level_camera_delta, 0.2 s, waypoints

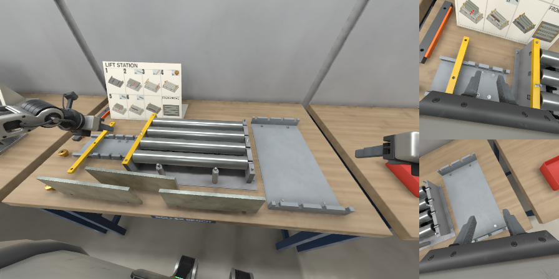R 407 271 204, 15 83 53, 96 0 -27, 60. L -433 385 436, 5 79 61, 100 -1 -7, 36. Base. Head 11 46. Camera 502, 0 72 70, 100 0 0

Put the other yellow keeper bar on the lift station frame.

R500500500500499500500 L402531499501500501500 B500500500
